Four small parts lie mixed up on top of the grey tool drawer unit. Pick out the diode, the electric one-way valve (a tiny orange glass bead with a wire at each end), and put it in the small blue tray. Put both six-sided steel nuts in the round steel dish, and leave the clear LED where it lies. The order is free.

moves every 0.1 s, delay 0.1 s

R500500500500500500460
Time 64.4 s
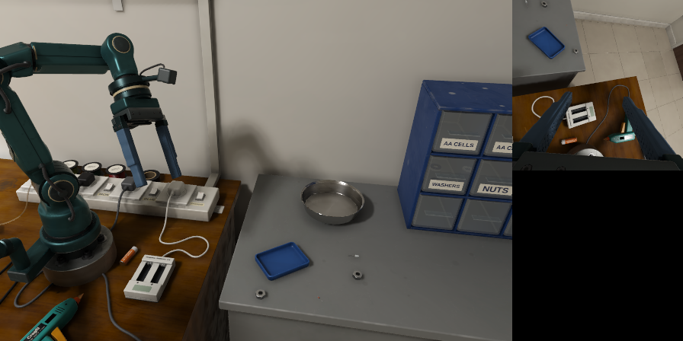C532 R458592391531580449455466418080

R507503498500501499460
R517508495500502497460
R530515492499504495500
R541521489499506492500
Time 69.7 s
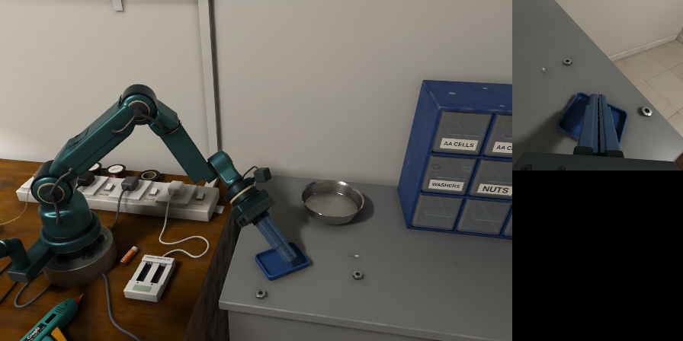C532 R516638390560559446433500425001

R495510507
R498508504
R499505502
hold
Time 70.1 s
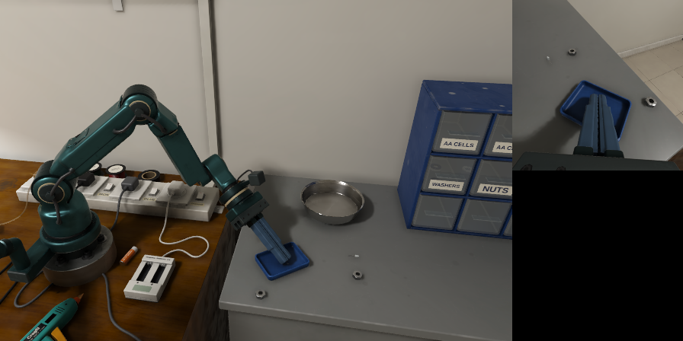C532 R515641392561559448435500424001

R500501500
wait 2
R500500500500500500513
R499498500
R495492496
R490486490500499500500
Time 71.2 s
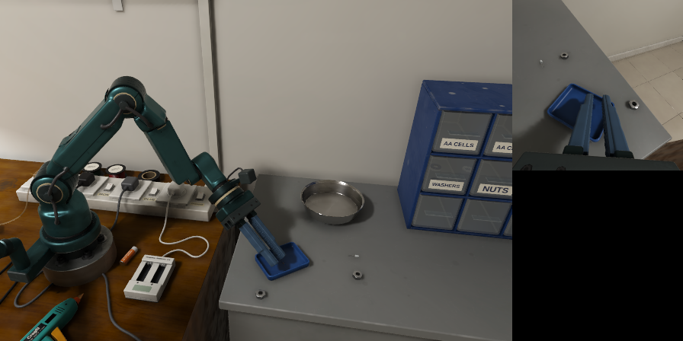C532 R508635384563559450437500422013

R478501471
R484504478500499500500
R491504487
hold
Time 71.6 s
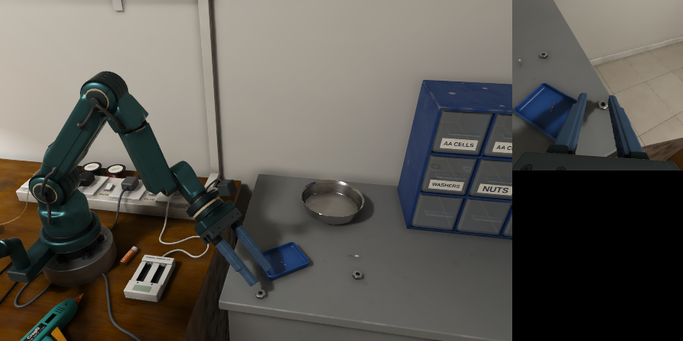C532 R501636375563560451439500421033

hold
hold
R503505497500498500500
R506510495500495500500
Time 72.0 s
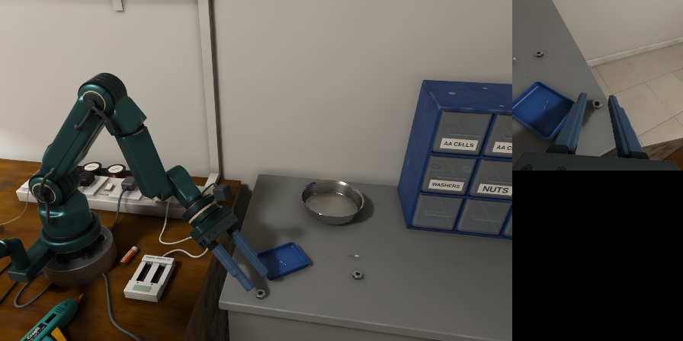C532 R501636374564560452440500420033

R506514495500494500500
R505514497500494500500
R503512499
R501509499500497500500
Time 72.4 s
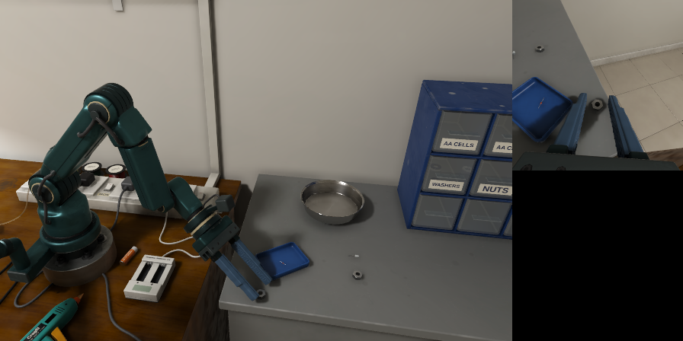C532 R503641372567560456445500416033

hold
R500502500
hold
R500500500500500500466
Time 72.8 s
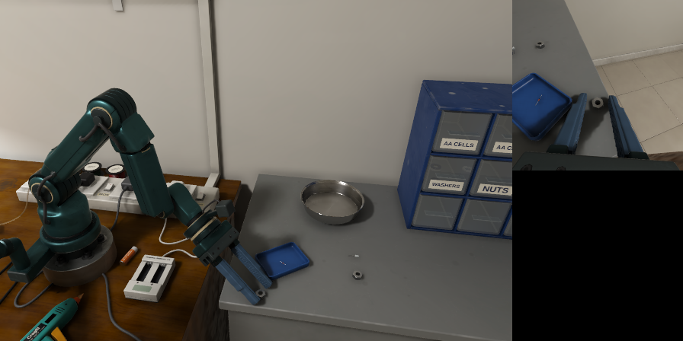C532 R503642372568560457446500416033

hold
hold
hold
hold
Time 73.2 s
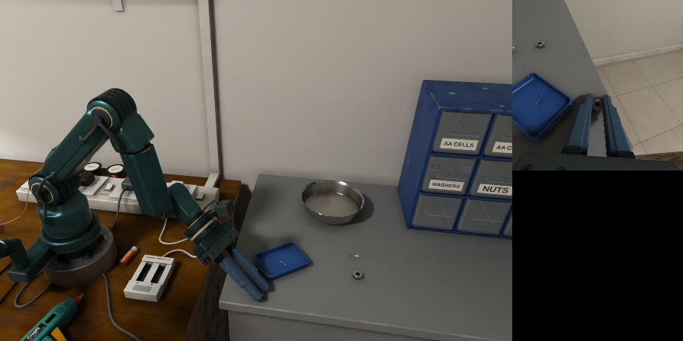C532 R503642372568560457446500416015

hold
R507490505500499500500
R514481511500497500500
R527474522500495499500
R536473531499493498500
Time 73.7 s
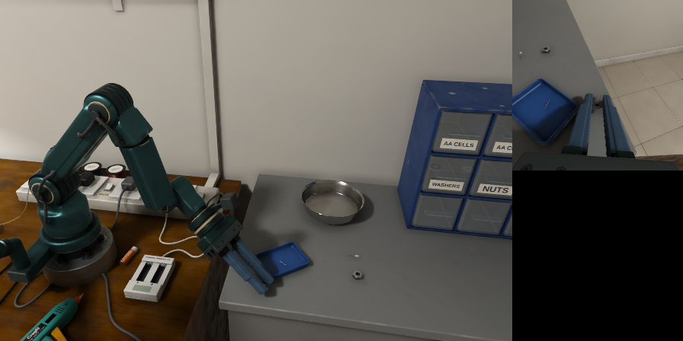C532 R507637376569560459449500414015

R543475538499492498500
R545478542499492498500
R545483545500491498500
R544486548500491498500
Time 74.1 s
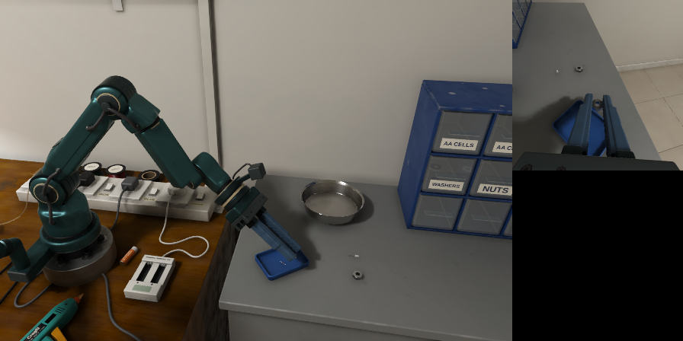C532 R522629390573558465457500410015

R543489550500491498500
R542492552499491498500
R540497553499491498500
R538501554499491498500
